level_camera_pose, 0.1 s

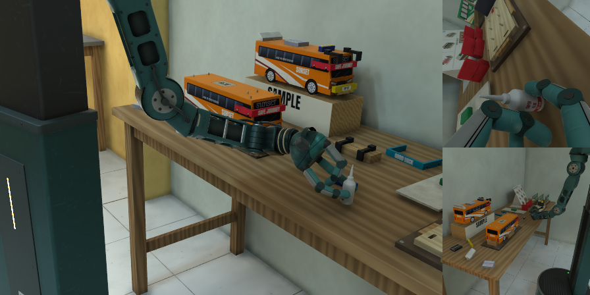R 287 426 908, 71 47 -52, -39 88 27, 32, tips 0 29 107, 19 11 153, -19 11 153. Base. Camera 481, 1 36 93, 100 -3 0
R572606477571547448461588527032t500500500i500500500m500500500 B500500500

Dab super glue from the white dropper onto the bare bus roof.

R572607477571548448461588527017i492495496m509495496
